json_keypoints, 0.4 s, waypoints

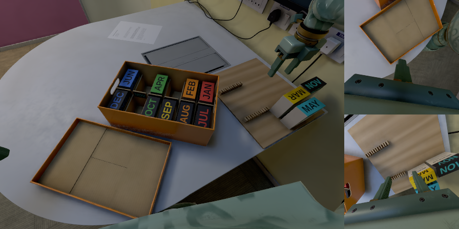R 493 -465 175, 0 1 -100, 2 -100 -1, 56. L 339 325 224, -8 -24 -97, -95 -27 14, 0. Base. Head -11 57. Camera 161 -14 544, 53 -11 -84, -20 -98 0
{"right": {"points": [493.5, -465.3, 294.8, 492.6, -426.5, 175.0, 494.0, -502.8, 174.5]}, "left": {"points": [347.8, 354.4, 340.3, 329.0, 322.3, 225.7, 348.1, 327.7, 222.8]}, "base": [0.0, 0.0, 0.000], "head": [-0.199, 1.001]}

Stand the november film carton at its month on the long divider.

{"right": {"points": [485.4, -515.8, 293.5, 501.4, -480.6, 173.6, 469.0, -549.8, 173.4]}, "left": {"points": [347.7, 354.4, 340.3, 329.0, 322.4, 225.7, 348.0, 327.8, 222.8]}}
